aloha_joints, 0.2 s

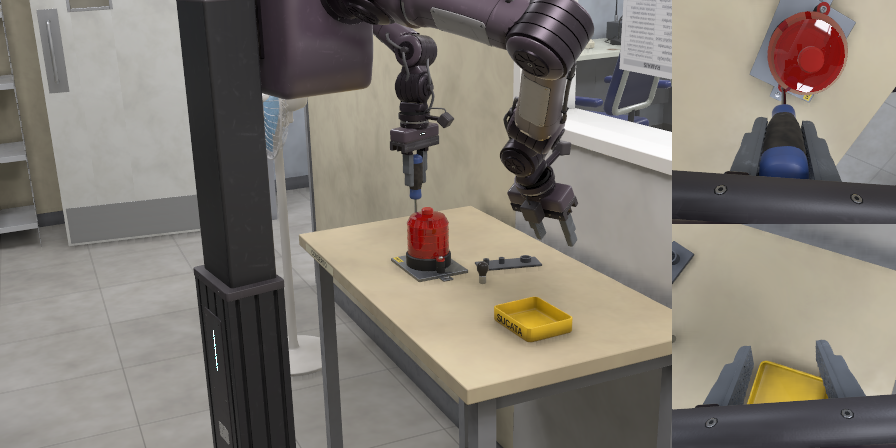R joints 53 71 -101 115 -16 -34 -89, 426 -249 944, 49 13 -86, 25 -97 0, 55. L joints 91 37 -124 107 -58 -9 -102, 400 170 971, -1 1 -100, -98 -20 0, 29. Torso joints 919. Base. Camera -651 -1378 1476, 45 84 -31, 87 -49 -5
[1.581, 0.653, -2.170, 1.865, -1.005, -0.155, -1.772, 0.26, 0.932, 1.248, -1.759, 2.008, -0.275, -0.592, -1.546, 0.50, 0.919, 0.000, 0.000, 0.000]

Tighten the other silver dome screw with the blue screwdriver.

[1.578, 0.662, -2.174, 1.866, -0.990, -0.160, -2.245, 0.00, 0.934, 1.248, -1.758, 2.009, -0.278, -0.592, -1.544, 0.50, 0.918, 0.000, 0.000, 0.000]
